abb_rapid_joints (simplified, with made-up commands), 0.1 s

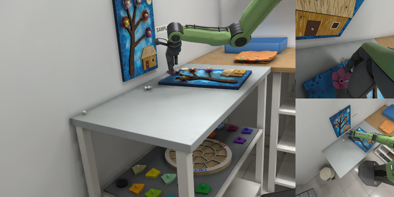R joints 14 38 88 -103 89, 451 -507 55, 3 0 -100, -14 -99 0, 25, tips 15 18 124, 16 73 125, 6 44 71, -10 40 64. Torso joints 719. Base. Camera 749 812 379, -12 -94 -32, -98 16 -10
MoveAbsJ [14.1,38.0,88.5,-103.1,88.8], v10, fine, tool0;
g_MoveTo 25.0;
Set_thumb [14.8,18.3,123.8];
Set_index [15.6,72.9,125.0];
Set_middle [6.5,43.6,71.4];
Set_ring [-9.9,40.1,63.8];
Set_torso [719.3];
Set_base [0.0,0.0,0.0];

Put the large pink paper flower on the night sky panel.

MoveAbsJ [14.2,38.1,88.6,-103.3,88.7], v10, fine, tool0;
g_MoveTo 21.9;
Set_thumb [14.8,20.5,123.6];
Set_index [15.9,70.9,124.7];
Set_middle [6.4,43.7,71.3];
Set_ring [-10.0,40.2,63.7];
Set_torso [713.4];
